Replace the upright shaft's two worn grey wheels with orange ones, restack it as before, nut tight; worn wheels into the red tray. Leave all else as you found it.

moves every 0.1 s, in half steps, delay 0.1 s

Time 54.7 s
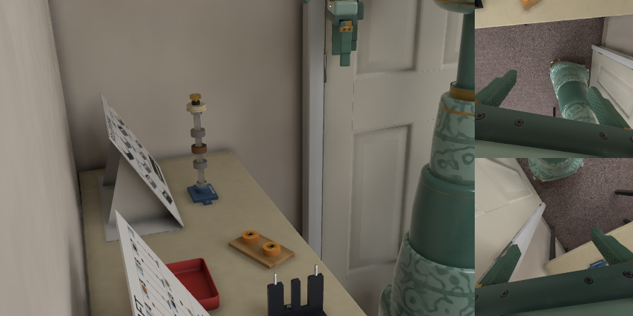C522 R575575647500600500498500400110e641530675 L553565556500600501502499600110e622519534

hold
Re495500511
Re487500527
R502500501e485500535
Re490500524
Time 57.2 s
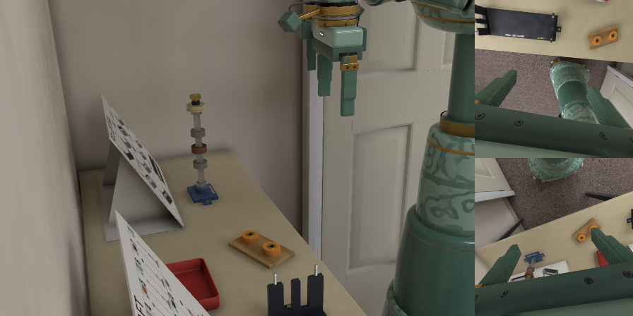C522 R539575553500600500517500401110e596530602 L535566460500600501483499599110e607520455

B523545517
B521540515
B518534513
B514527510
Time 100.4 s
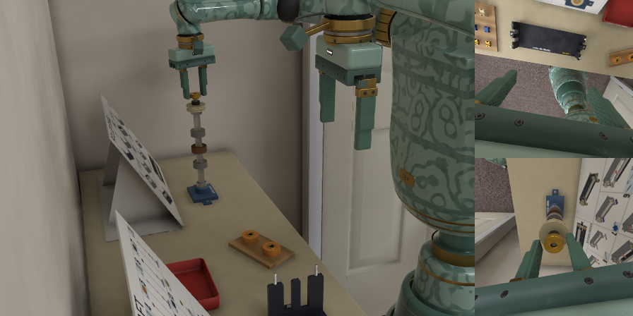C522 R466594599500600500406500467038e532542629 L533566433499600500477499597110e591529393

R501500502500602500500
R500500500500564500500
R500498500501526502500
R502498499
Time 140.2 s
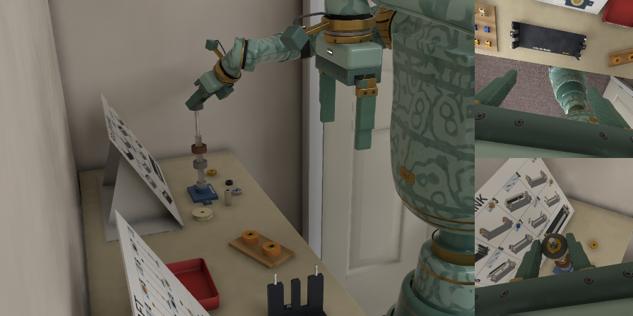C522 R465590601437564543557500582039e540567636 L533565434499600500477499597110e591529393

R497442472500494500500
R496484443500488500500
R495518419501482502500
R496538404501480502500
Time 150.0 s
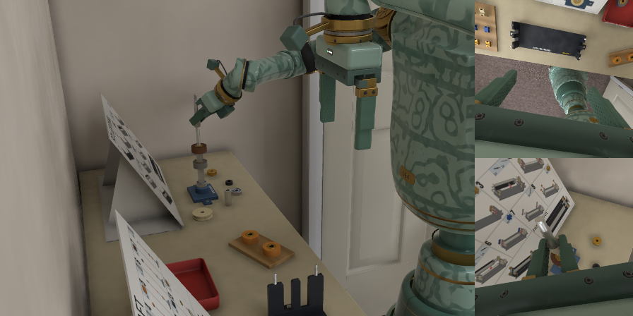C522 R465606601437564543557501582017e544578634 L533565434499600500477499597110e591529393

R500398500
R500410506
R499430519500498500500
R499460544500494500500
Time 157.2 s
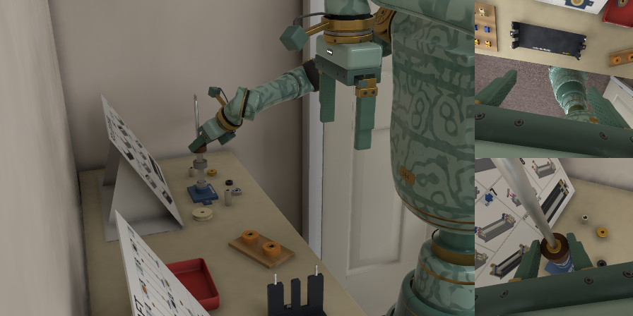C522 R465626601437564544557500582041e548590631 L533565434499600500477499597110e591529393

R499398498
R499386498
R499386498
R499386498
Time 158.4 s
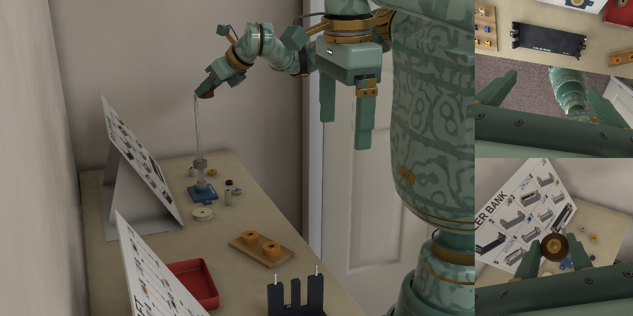C522 R476595586435564541554501584041e539582627 L533566433499600500477499597110e591529393

R539602451499494498500e514546484
R535604458500494500500
R531606461500494500500
R528608466500494500500
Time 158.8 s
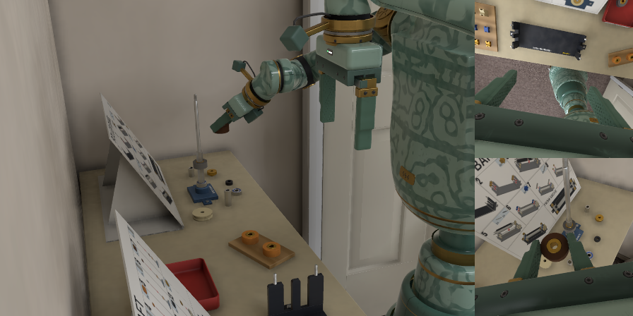C522 R483617576434564539551500586041e542591623 L533565434499600500477499597110e591529393

R525606469500492500500
R525608471498492501500
R525610471498494499500
R521610476
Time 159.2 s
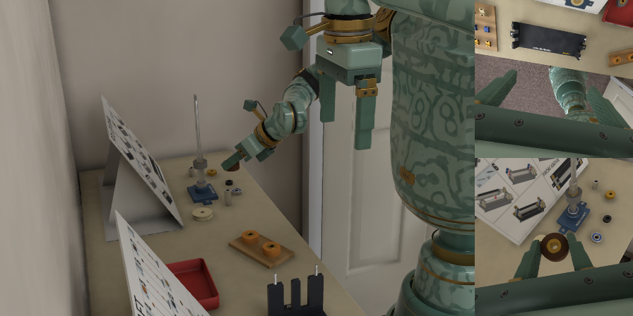C522 R488637571432564536547500588041e545598620 L533565434499600500477499597110e591529393

R516604481500496500500
R510584489
R505564497
R502544501
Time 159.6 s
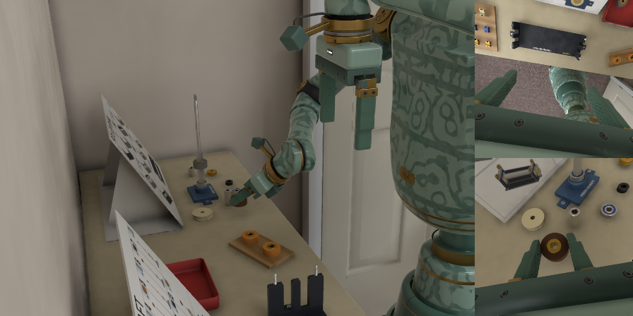C522 R490659567432564535546500589041e547604615 L533565433499600500477499597110e591529393

R502530499
R502516499
hold
R501502502
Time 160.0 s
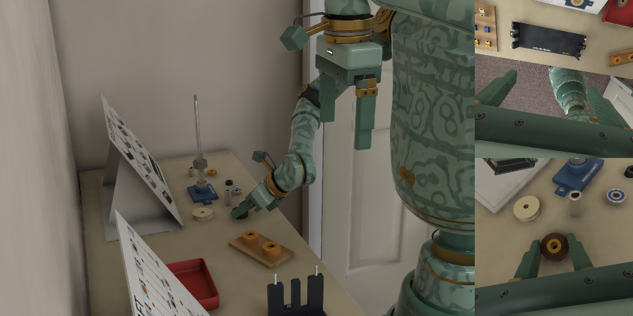C522 R490663567432564535546500589041e547604614 L533566433499600500477499597110e591529393

hold
R500500500
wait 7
R500498500500500500517
hold
hold
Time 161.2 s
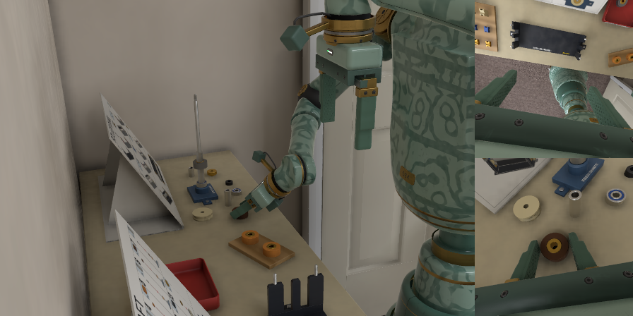C522 R490663567432564535546500589058e547604614 L533565433499600500477499597110e591529393

R500488500
R501470502
R496446509
R489424521500502500489
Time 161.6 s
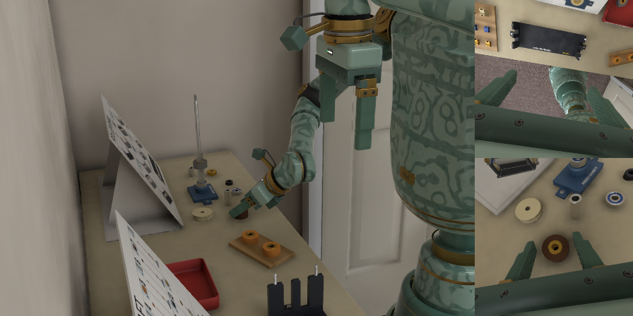C522 R490657568432564535545500589058e547603616 L533566433499600500477499597110e591529393

R478422541500506500500
R467436562500510500480
R458450577500514500500
R456458584500514500496
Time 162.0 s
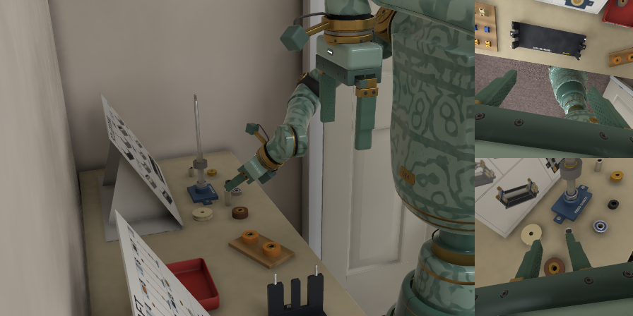C522 R485644577434564538550500587038e547595625 L533565433499600501477499597110e591529393

R449462583500512500500
R442470579500510500500
R441480567
R447490549e490472511
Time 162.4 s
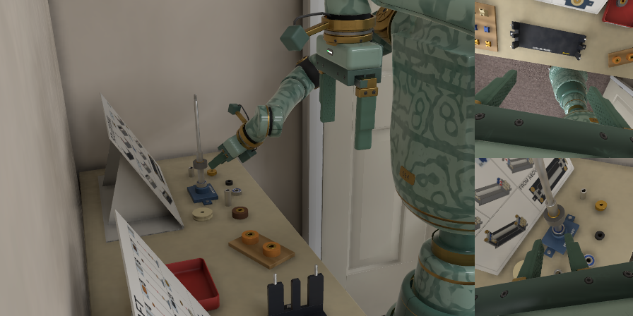C522 R474637594437565543557500582034e546587631 L533565434499600500477499597110e591529393

R457496534e491480504
R469498523
R481500513
hold
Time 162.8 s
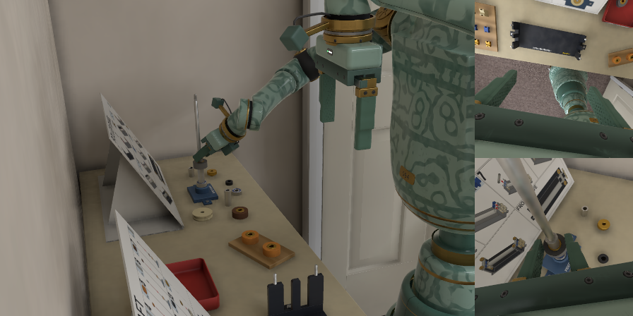C522 R465636601437565543557500582034e545584632 L533565433499600500477499597110e591529393

hold
hold
hold
R502500501500500500476
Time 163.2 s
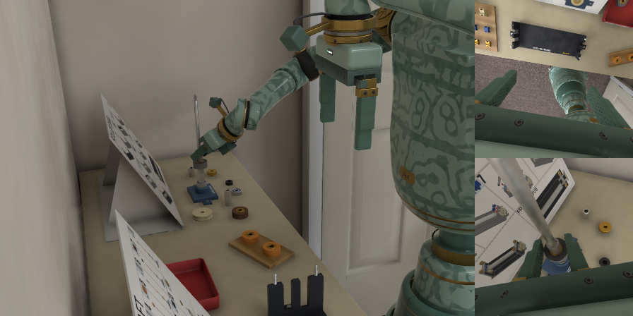C522 R465636601437565543557501582034e545584632 L533565433499600500477499597110e591529393

hold
R500498500
hold
R501494502
R501474502
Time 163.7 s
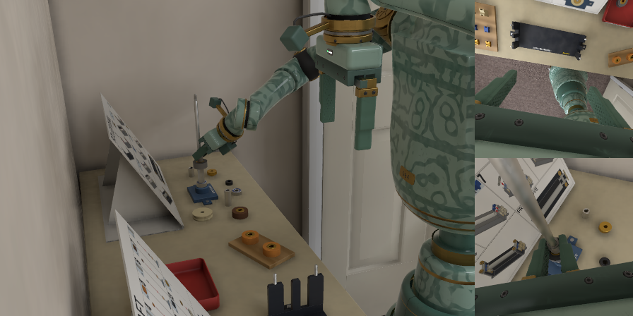C522 R465636601437565543557500582017e545584632 L533565433499600500477499597110e591529393

R501450502
R501424502
R501406502
R501398502
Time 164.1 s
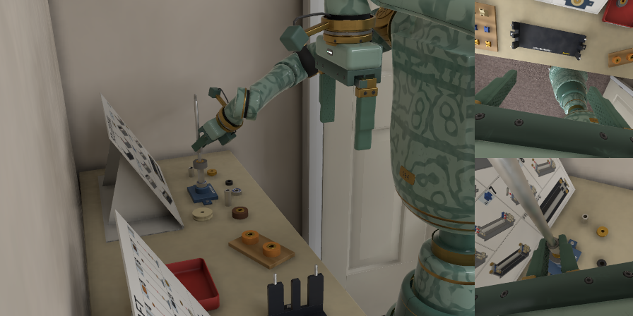C522 R465622601437565542556501583017e544579634 L533566433499600500477499597110e591529393

R501396502502502499500
R499398502
R498396501
R499396502
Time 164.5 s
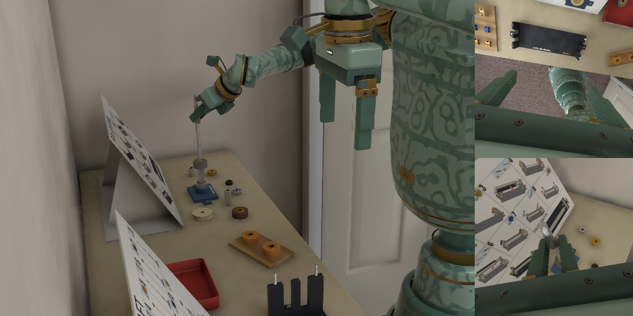C522 R465601601437565543557500582017e542573635 L533566433499600500477499597110e591529393

R501402502
R508426498501500502500
R518458491
R535510485500498500500
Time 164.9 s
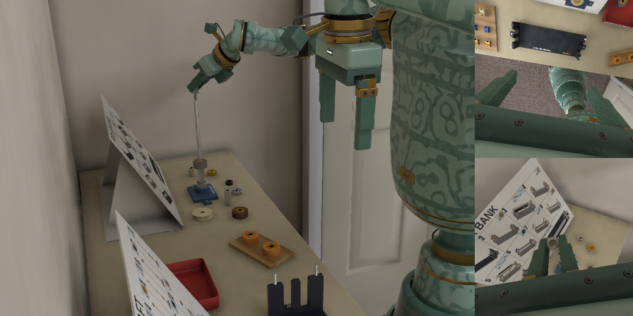C522 R466586601437564543556500583017e541568636 L533566434499600500477499597110e591529393

R549556481500496500500
R555584480500494500500
R553594480499492498500
R549596481499492498500
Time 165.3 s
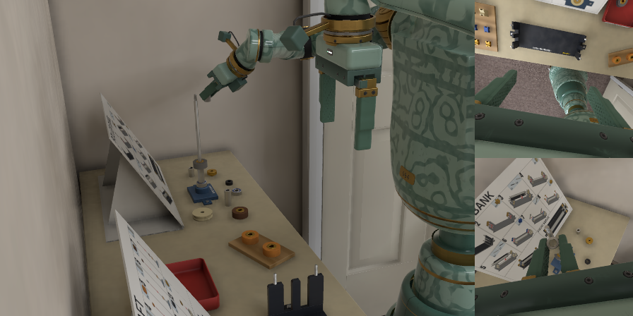C522 R476598597435564541554501584017e545572638 L533565434499600500477499597110e591529393

R546596480500490500500
R546596480500490500500
R545596482499490498500e517526502
R543598483499492498500e514528498
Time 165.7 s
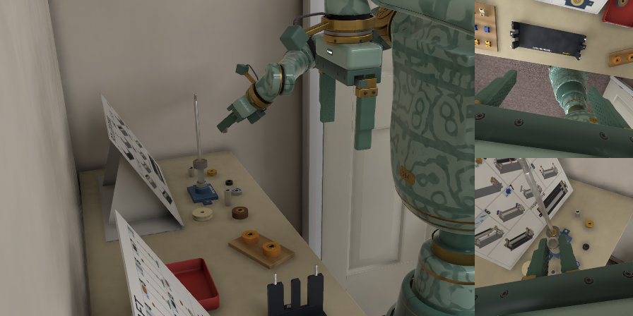C522 R485619593433564537548500588017e550579639 L533565433499600501477499597110e591529393

R541598483498492501500
R541598483498492501500
R539598484500492500500
R532598488500494500500
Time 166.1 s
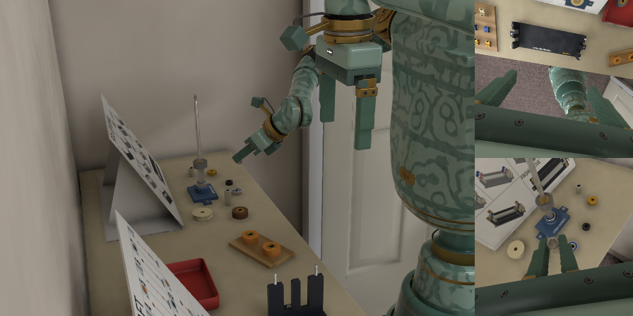C522 R493640589431564533543500590017e553587637 L533565434499600500477499597110e591529393

R523592492
R513572495
R506550498499498498500
R502536499
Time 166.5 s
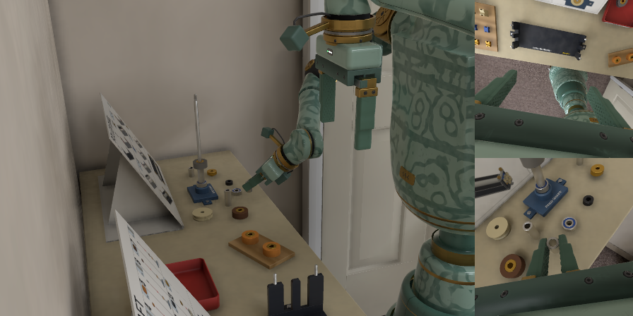C522 R497658587430564531541500591017e555593633 L533565434499600500477499597110e591529393

R502526499
R502514499
hold
hold
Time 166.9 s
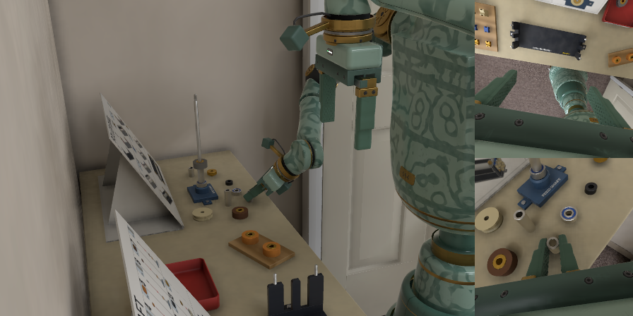C522 R497663587430565531541500591017e555595632 L533565433499600500477499597110e591529393

hold
hold
R500498500501500502516
hold
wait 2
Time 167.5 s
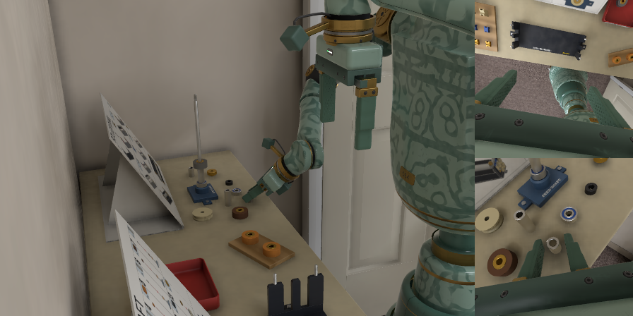C522 R497662587430564531541500591033e555595632 L533565433499600500477499597110e591529393

R500494500
R500470500e494482510
R496442501500500500504
R483422505500504500500
R461418510500510500512
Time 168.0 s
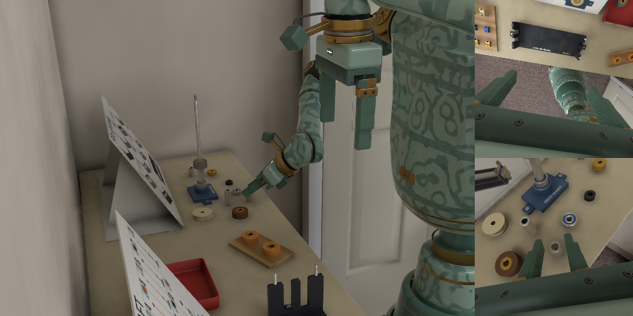C522 R497654588430564531541500591037e554590635 L533565434499600500477499597110e591529393

R434436517500518500500
R414458526500524500506
R408474534500522500500
R411482538500516500500
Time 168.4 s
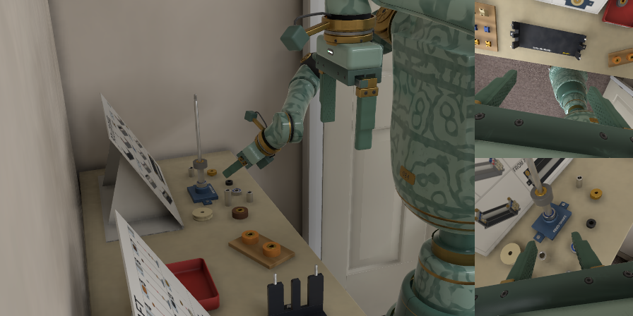C522 R482642592435565540553501585055e548588632 L533566433499600500477499597110e591529393

R425490538
R443496533501502502500
R459498527
R474500519
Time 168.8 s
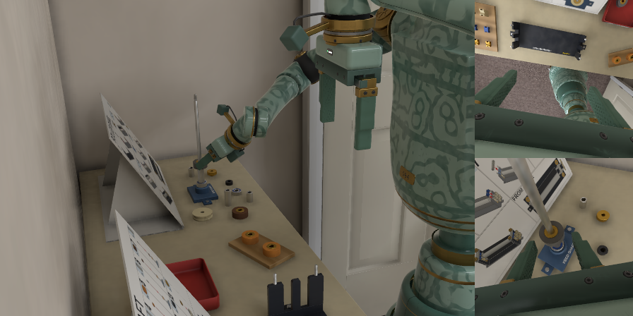C522 R466640600437564544557500582055e544586631 L533565434499600500477499597110e591529393

R488500511
R497500505
hold
hold
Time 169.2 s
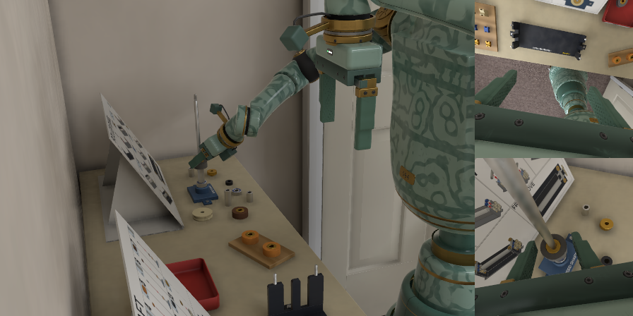C522 R465641601437564544557501582055e544585631 L533565433499600500477499597110e591529393

R501498498
R499498496
hold
hold
hold
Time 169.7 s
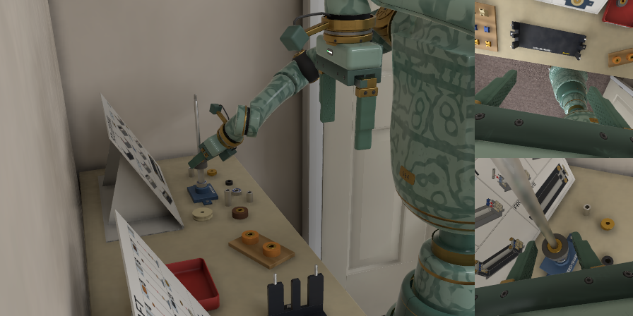C522 R464640601437564543557501582055e544585630 L533566433499600500477499597110e591529393

R502500499500500500475
hold
hold
hold
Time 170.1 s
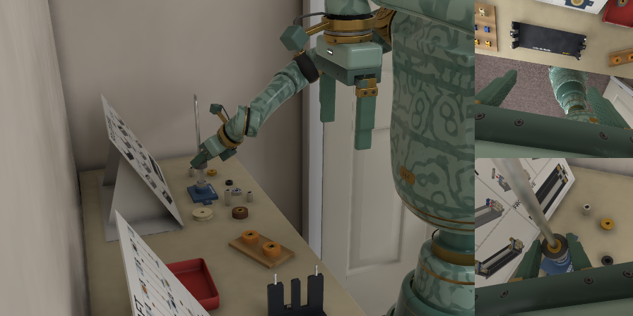C522 R465640601437564544557500582039e544585630 L533565434499600500477499597110e591529393

R500486500
R500462500
R500430500
R500406500e494462518
R500394500
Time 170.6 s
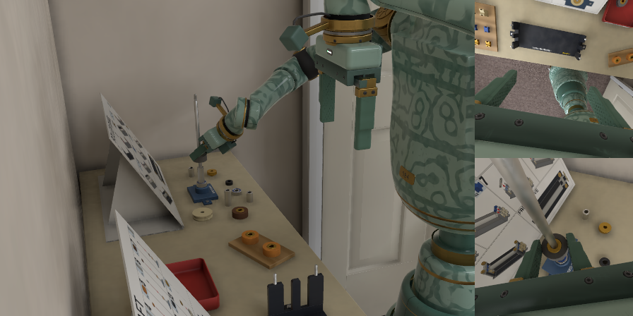C522 R465628601437564543557501582039e544580633 L533565434499600500477499597110e591529393

R500388500
R500388500
R500386500
R500388500
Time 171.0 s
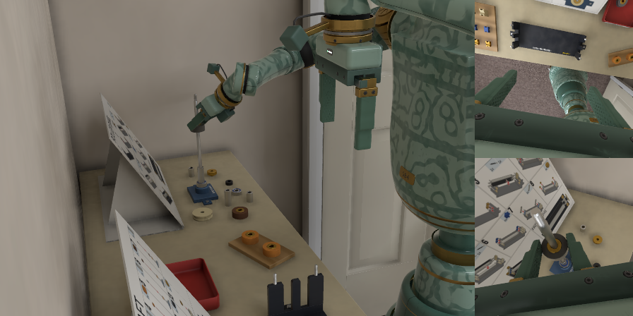C522 R465605601437564543557501582039e542573636 L533565434499600500477499597110e591529393

R500388500
R498400494
R498422484502496499500
R498460461502490499500
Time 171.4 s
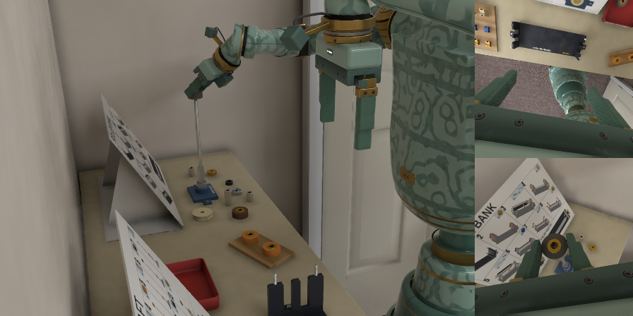C522 R465587600437564543556501583039e539567635 L533565434499600500477499597110e591529393

R498502430500484500500
R499532409500480500500
R499544401500478500500
R501548399498472501500
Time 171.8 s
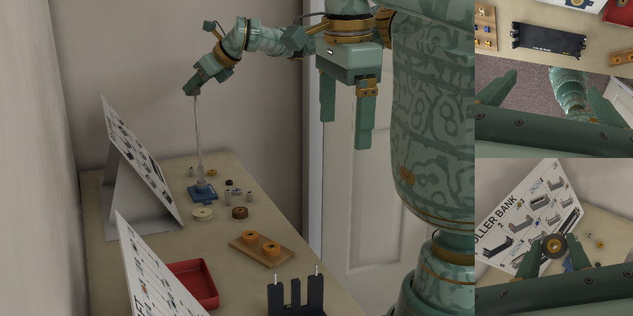C522 R464589582431564534544500590039e533571627 L533566433499600500477499597110e591529393

R501552401498466501500
R501554401498464501500
R501556399498464501500
R501558399500464500500
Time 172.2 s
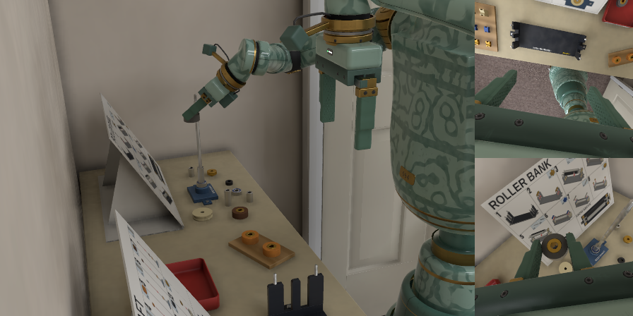C522 R464599564426565519525500597039e531578619 L533565434499600500477499597110e591529393

R501558399501466502500e488522462
R503558398499468502500
R503558400498468501500
R504560402498468501500
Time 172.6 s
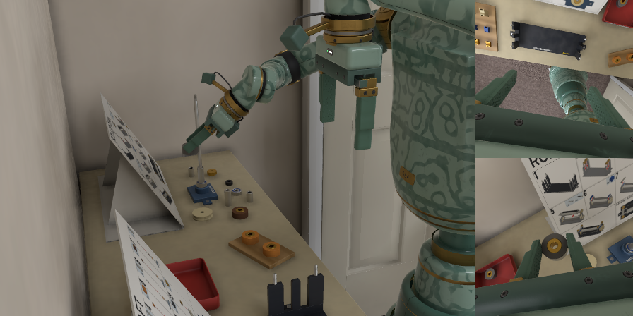C522 R464612542423564501501500600039e528584609 L533565433499600500477499597110e591529393

R503560400500468500500
R503558400500468500500
R503558400498468501500
R504558402498468501500
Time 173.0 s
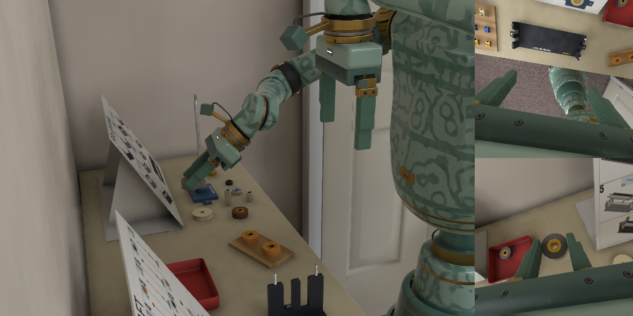C522 R464625521425564484479500598039e526588597 L533565433499600500477499597110e591529393

R504558402498468501500
R503558400498468501500
R504558402500468500500
R504554418500472500500
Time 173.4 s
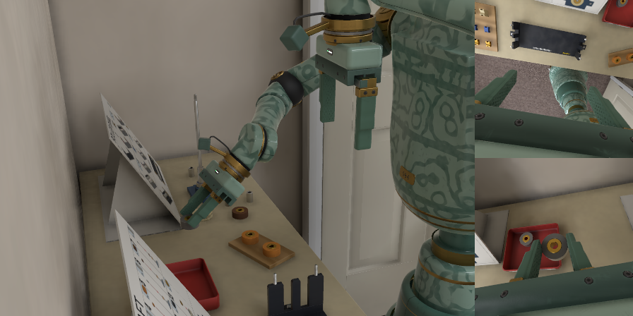C522 R465639497432565466455500589039e526591583 L533565433499600500477499597110e591529393

R504548445498482501500
R501534473498490501500
R500516492
R500502500
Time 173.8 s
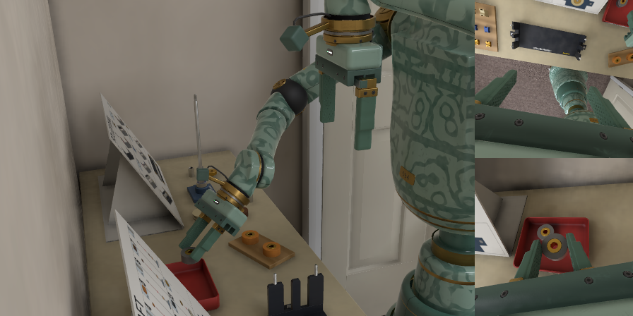C522 R466646489435564459447500585039e527592577 L533566433499600500477499597110e591529393

hold
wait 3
R499498502
hold
hold
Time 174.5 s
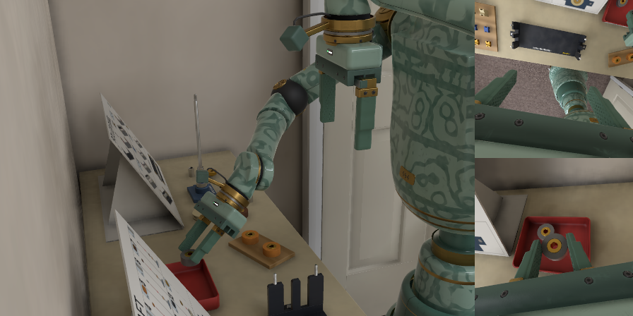C522 R465646489435564459447501585039e527592577 L533566433499600500477499597110e591529393

hold
R490522492
R482544488
R487554491
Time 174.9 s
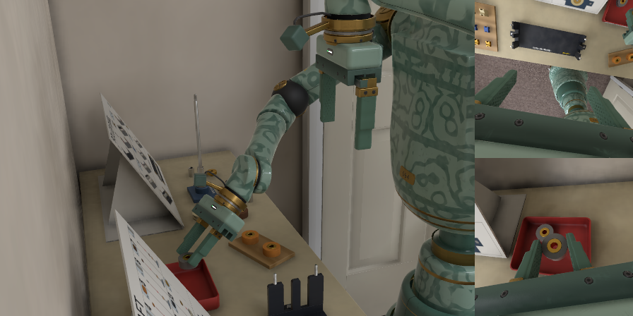C522 R463651488435564459447501585039e528593573 L533565434499600500477499597110e591529393

R497550497
R502544499
R502532499
R502518501
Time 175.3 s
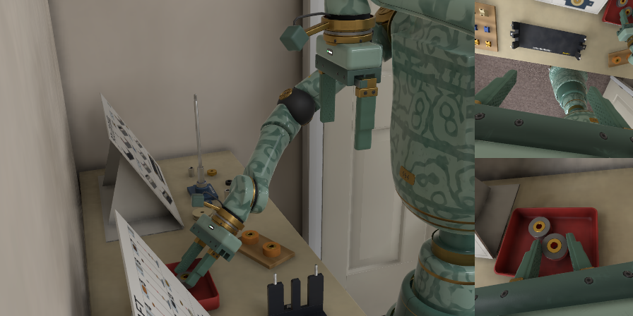C522 R462661487435564459447501585039e531596568 L533565433499600500477499597110e591529393

hold
hold
hold
R500502500500500500510
hold
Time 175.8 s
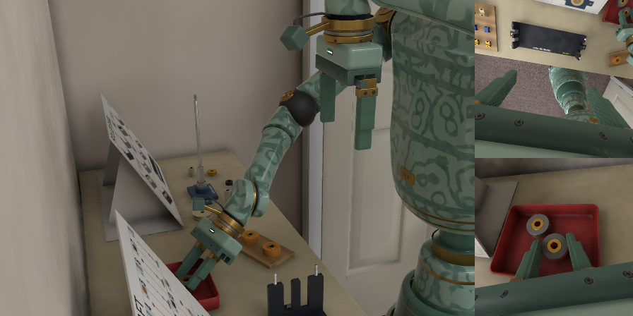C522 R463661487435564459447501585042e531597568 L533565433499600500477499597110e591529393

hold
hold
R501488502
R501472502
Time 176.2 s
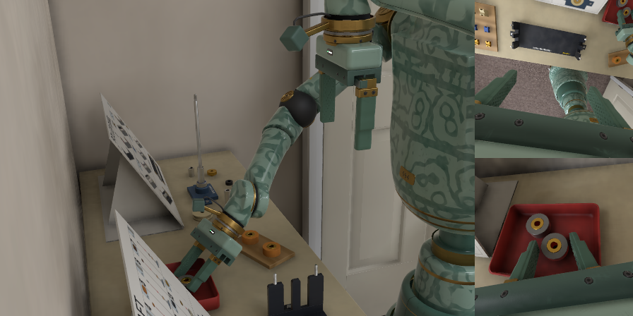C522 R463661487435564459447500585049e531597568 L533566433499600500477499597110e591529393

R505450503
R512428507
R532424519
R558446533
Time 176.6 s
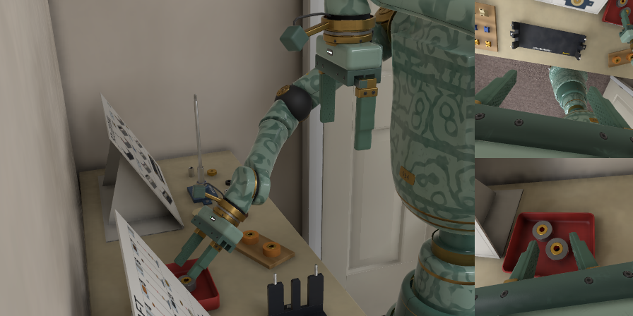C522 R466648489435564459447500585049e527593577 L533566433499600501477499597110e591529393

R580472545500498500503
R590490551
R592498553499498498500
R592500553
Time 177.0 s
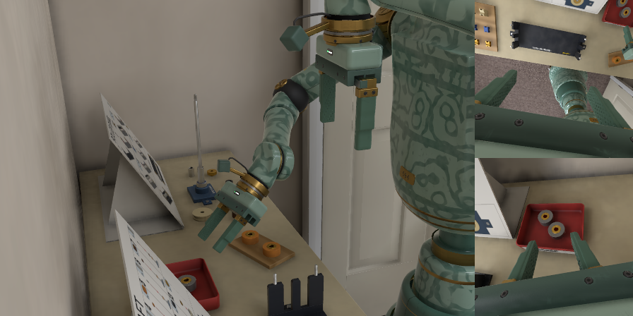C522 R483644500435564458446501584052e531596593 L533566433499600501477499597110e591529393

R594498552502498499500
R596498554502498499500
R592500553500498500503
R587500550
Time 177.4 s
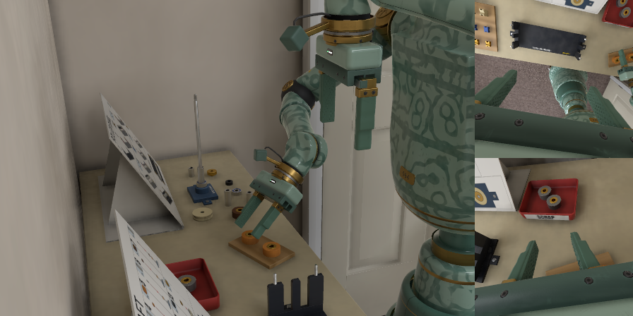C522 R500643509436564458445500584054e538600606 L533565433499600501477499597110e591529393

R575506543499498498500
R548516527
R524520514
R510512506
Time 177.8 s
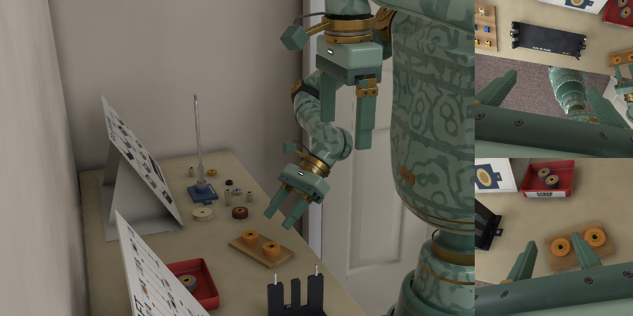C522 R513646517437564457444501583055e544602613 L533565434499600501477499597110e591529393

hold
hold
hold
R490514494
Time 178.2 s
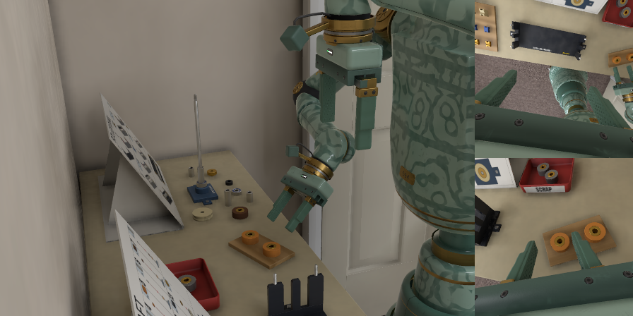C522 R514647517437564457444501583055e544602613 L533565433499600500477499597110e591529393

R479528491
R472536489
R475538490
R484544494
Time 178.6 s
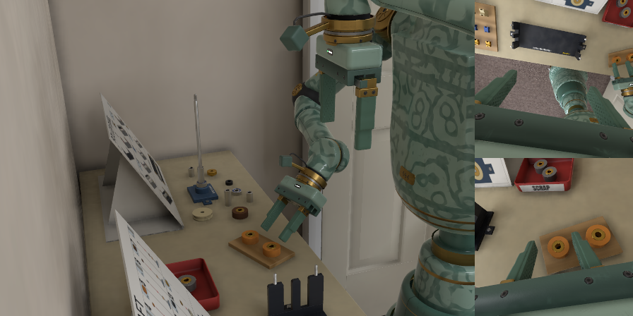C522 R508655515437565457444500583055e543603610 L533565433499600500477499597110e591529393

R496544499e501508487
R502530501
hold
R502500499
